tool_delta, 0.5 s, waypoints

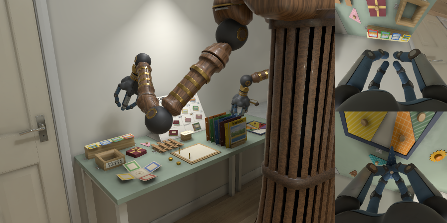R 473 571 1841, -13 95 27, -98 -7 -21, 8, tips 0 -12 177, 14 0 179, 1 15 179, -13 -1 178. L -257 346 1414, -46 85 27, 0 31 -95, 24, tips 0 22 179, 22 0 179, 0 -22 179, -21 0 179. Camera 646, -1 27 96, 100 5 0

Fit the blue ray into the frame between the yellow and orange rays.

R535434499507532544492t500512493i480502488m501479487r519502488 L500500500500500500501t500500501i500500500m500500501r500500500
